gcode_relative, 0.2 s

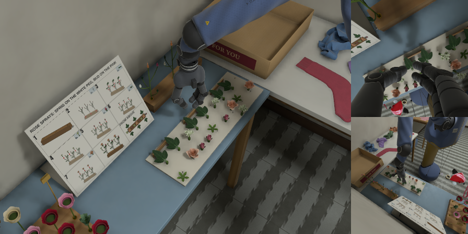R 370 -888 129, -2 3 -100, -100 -3 2, 11, tips 0 -17 177, 15 16 178, -15 17 178. Base. Camera 730 -60 1183, -22 -58 -78, -94 35 0

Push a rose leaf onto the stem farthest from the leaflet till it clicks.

G91 G1 X-33.7 Y9.4 Z-18.8 A1.8 B-0.2 C-0.4 S11.4
